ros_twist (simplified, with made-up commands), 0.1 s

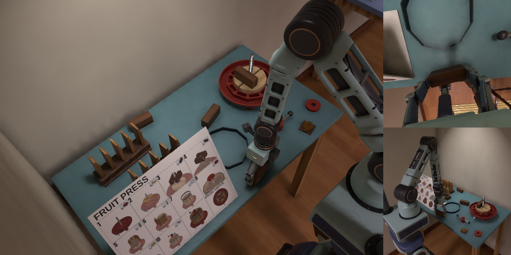R 337 82 819, 0 1 -100, 16 -99 -1, 95. Base. Camera 6 578 1919, 47 -33 -82, -65 -75 -7

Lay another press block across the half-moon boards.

twist: {linear: {x: 0.050, y: -0.145, z: 0.085}, angular: {x: -0.01, y: 0.00, z: 0.49}}
gripper: {position: 0.086}
cmd_vel: {linear: {x: 0.000, y: 0.000}, angular: {z: 0.00}}
